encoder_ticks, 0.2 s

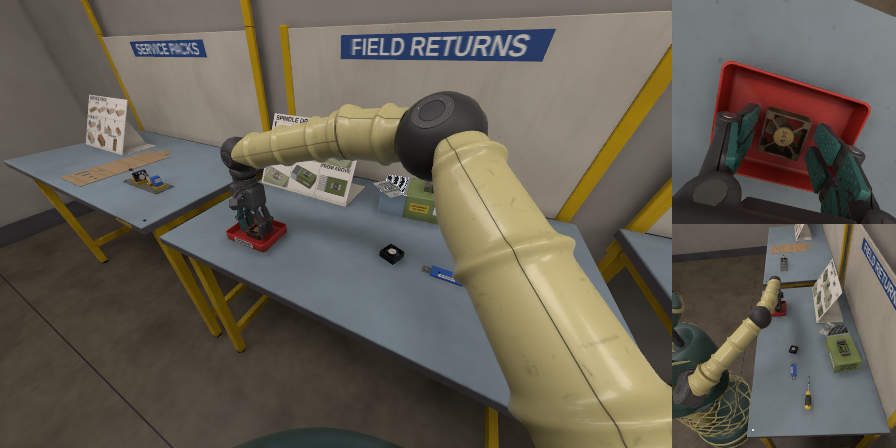R joints 119 -20 68 69 -51 -73 -93, 622 440 34, -1 0 -100, 16 99 0, 65. Torso joints 412. Base. Camera 134 26 476, 77 24 -59, 30 -95 0
3403,1819,2822,2829,1470,1213,986,65,412,0,0,2048

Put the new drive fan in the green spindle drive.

3414,1824,2829,2827,1478,1203,982,65,412,0,0,2048
